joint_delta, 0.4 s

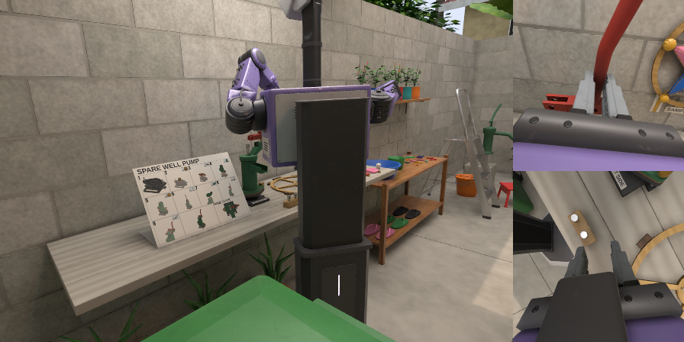R joints 107 46 54 122 -57 -46 -32, 381 -57 958, -11 49 -87, 98 21 0, 36. L joints 137 -13 46 115 -62 -133 13, 495 88 1163, 81 58 2, 58 -81 -9, 16. Torso joints 822. Base. Camera -929 364 1282, 96 -16 -23, -17 -98 -5

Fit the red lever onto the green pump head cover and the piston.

R501501500501500500501500 L487492490503476502509484 B500500500
